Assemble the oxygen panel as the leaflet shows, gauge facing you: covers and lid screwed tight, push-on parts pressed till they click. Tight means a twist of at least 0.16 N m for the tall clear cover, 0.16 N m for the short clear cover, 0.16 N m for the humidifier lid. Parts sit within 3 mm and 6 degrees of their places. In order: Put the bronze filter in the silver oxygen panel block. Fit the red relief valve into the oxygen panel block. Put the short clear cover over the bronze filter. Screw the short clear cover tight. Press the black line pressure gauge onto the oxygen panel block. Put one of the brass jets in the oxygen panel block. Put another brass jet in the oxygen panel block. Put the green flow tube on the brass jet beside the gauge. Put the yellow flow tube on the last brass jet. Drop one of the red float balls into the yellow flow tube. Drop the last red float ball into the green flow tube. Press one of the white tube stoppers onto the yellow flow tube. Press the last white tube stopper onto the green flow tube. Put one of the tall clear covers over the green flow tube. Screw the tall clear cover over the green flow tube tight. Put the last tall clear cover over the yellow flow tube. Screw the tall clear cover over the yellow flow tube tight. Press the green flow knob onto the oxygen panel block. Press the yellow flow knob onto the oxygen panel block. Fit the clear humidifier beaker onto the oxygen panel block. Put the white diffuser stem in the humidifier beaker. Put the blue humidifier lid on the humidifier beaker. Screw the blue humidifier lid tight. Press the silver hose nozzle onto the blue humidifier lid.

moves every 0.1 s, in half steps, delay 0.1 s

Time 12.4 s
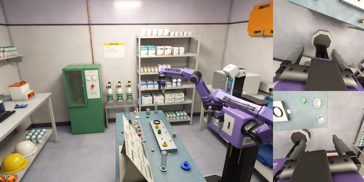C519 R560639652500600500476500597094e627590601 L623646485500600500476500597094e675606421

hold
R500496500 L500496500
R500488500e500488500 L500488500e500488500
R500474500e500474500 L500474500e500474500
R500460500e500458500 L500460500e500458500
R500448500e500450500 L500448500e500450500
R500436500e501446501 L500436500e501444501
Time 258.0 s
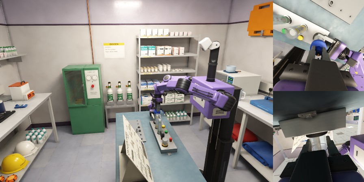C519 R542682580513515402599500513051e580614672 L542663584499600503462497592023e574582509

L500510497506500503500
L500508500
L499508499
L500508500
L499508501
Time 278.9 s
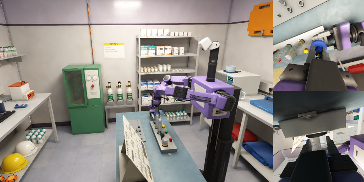C519 R542682580513515402599500513051e580614672 L542668584500600500550500587023e571593508

L500500500500646500500
L500500500500646500500e494548491
L500500500500646500500
Re499502499 L499500499500644500500e497548494
L499500499500644500500
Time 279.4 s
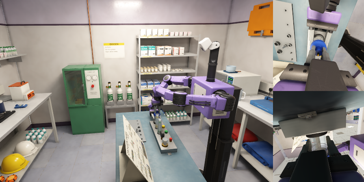C519 R542682580513515402599500513051e580614672 L542668584500600500600500500023e569602505

L499500499500644500500e500548497
L499500499500644500500
L499500499500644500500e503542497
L497500500500644500500
L497500500500644500500e504538504
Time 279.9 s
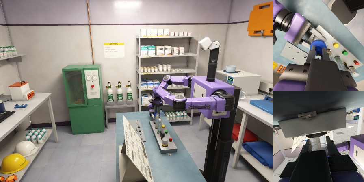C519 R542682580513515402599500513051e580614672 L542668584500600500541500409023e570613505

L497500500500644500500e507542501
L497500500500642500500
L499500501500642500500e508538503
L499500501500644500500
L499500501500644500500e510536504
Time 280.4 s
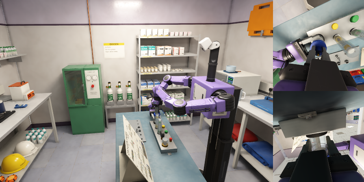C519 R542682580513515402599500513051e580614672 L542668584500600500451500413023e571619506

L499500501500644500500
L499500501500618500500e510530504
L499500501501574499500
L499500501500534500500
hold
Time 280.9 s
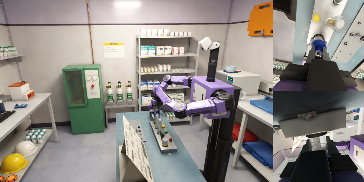C519 R542682580513515402599500513051e580614672 L542668584500600500403500478023e572625507

L499500499
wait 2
L499500499500506500500
L499500499500512500500
L499500499500518500500
L499500499500520500500
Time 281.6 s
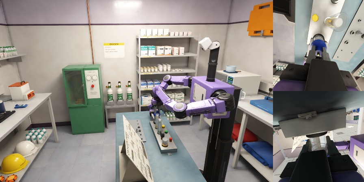C519 R542682580513515402599500513051e580614672 L542668584500600500402500482023e572626507

L499500499500520500500
L499500499500520500500
L499500499500516500500
L499500499500512500500
L499500499500508500500
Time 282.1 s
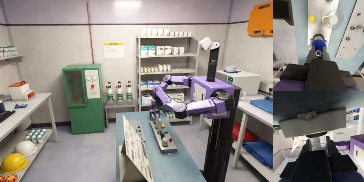C519 R542682580513515402599500513051e580614672 L542668584500600500400500495023e572626507

L499500499500508500500
L499500499500508500500e503508503
L499500499500508500500
hold
hold
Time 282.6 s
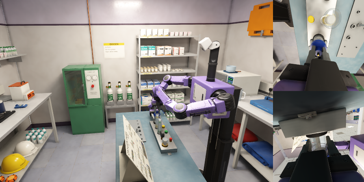C519 R542682580513515402599500513051e580614672 L542668584500600500400500499023e573627507

hold
L499500501500502500515
hold
hold
L500500500
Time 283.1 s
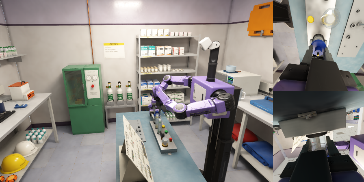C519 R542682580513515402599500513051e580614672 L542668584500600500400500501038e573627507

L499486499
L499462499
L499434499500496500500
L496414499503488500500e486446500
L479426490506466500500e489454489
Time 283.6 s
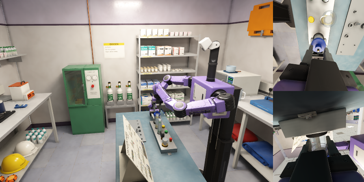C519 R542682580513515402599500513051e580614672 L542661584500600500400500500038e572624507

L453464476510436501500e492476474
L421510457514410503500e495502463
L397546444516396504500e500522455
L383566436516394507500e503530458
L377578430513398510500e504532467
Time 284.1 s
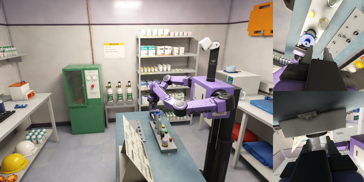C519 R542682580513515402599500513051e580614672 L526660576495600508418500443038e570621500

L376582429510400513500e507528476
L376584429508400514500e507526493
L382582431506398517500e506516509
L390580434504396518500e504512524
L413570446503406517500e503506531
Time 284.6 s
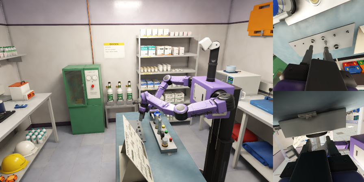C519 R542682580513515402599500513051e580614672 L503675563482598506470500405038e571625499

L441556463501426516500e504508530
L469536480500452511500
L487520493
hold
hold
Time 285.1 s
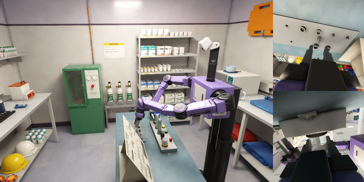C519 R542682580513515402599500513051e580614672 L494684557474596497513500401038e572626504

hold
L500518500
L500536500
L500554500
L499560501
L499558501
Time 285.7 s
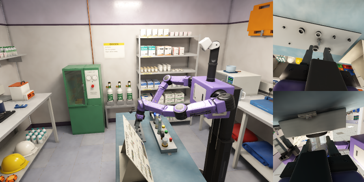C519 R542682580513515402599500513051e580614672 L494690557474596496513500401038e573628506

L500550500
L500534500
hold
hold
L499500499500500500462
